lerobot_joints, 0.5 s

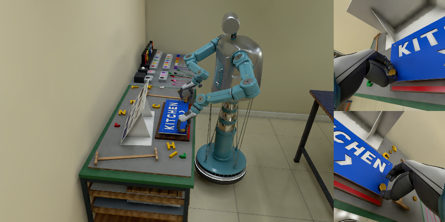R joints 69 -9 -94 95 32 -112 117, 377 87 921, 0 -1 -100, 94 -34 0, 41, tips 15 19 124, 23 74 125, 6 75 125. L joints 52 83 -75 108 35 -44 70, 449 468 896, 2 1 -100, -95 -32 -3, 18, tips 18 -31 123, 24 -65 125, 5 -62 124. Torso joints 351. Base. Camera 687 1811 1820, -8 -86 -50, -100 8 2
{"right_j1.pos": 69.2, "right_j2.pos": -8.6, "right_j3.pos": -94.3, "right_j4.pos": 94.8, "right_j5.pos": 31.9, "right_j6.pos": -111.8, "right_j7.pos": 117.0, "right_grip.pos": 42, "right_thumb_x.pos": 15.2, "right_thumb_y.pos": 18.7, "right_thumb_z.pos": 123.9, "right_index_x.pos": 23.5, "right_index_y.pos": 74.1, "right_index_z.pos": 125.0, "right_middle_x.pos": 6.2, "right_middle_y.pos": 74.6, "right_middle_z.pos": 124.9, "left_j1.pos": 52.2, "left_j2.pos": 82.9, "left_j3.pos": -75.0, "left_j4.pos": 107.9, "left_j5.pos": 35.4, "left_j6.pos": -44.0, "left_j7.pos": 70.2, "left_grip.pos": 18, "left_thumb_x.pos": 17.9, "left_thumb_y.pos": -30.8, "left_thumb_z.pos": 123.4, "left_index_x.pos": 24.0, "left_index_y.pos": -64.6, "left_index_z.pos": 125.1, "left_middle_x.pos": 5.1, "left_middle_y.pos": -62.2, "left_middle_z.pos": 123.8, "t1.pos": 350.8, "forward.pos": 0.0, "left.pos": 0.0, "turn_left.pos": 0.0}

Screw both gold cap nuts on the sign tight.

{"right_j1.pos": 69.2, "right_j2.pos": -8.6, "right_j3.pos": -94.3, "right_j4.pos": 94.8, "right_j5.pos": 31.9, "right_j6.pos": -111.7, "right_j7.pos": 117.0, "right_grip.pos": 43, "right_thumb_x.pos": 15.4, "right_thumb_y.pos": 18.8, "right_thumb_z.pos": 123.9, "right_index_x.pos": 23.3, "right_index_y.pos": 74.9, "right_index_z.pos": 124.9, "right_middle_x.pos": 6.3, "right_middle_y.pos": 75.1, "right_middle_z.pos": 124.8, "left_j1.pos": 52.2, "left_j2.pos": 84.4, "left_j3.pos": -75.7, "left_j4.pos": 105.6, "left_j5.pos": 41.4, "left_j6.pos": -34.8, "left_j7.pos": 56.9, "left_grip.pos": 3, "left_thumb_x.pos": 15.9, "left_thumb_y.pos": -58.8, "left_thumb_z.pos": 111.4, "left_index_x.pos": 21.7, "left_index_y.pos": -48.1, "left_index_z.pos": 119.7, "left_middle_x.pos": 5.4, "left_middle_y.pos": -51.5, "left_middle_z.pos": 119.3, "t1.pos": 350.7, "forward.pos": 0.0, "left.pos": 0.0, "turn_left.pos": 0.0}
